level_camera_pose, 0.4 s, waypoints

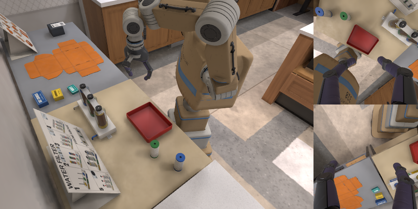R -58 565 1160, 0 100 0, 11 0 -99, 126, tips 0 -74 146, 0 74 147. L -56 502 643, 4 99 13, -95 -1 33, 51, tips 0 36 146, 0 -32 146. Base. Camera 888, 3 72 69, 100 -4 0
R486641540500600500511500401126t500500500i500500500 L486626411504599513405499533051t500500500i500500500 B500500500

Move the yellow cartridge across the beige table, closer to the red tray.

L483633396500599516400499503054i500496500 B500500499
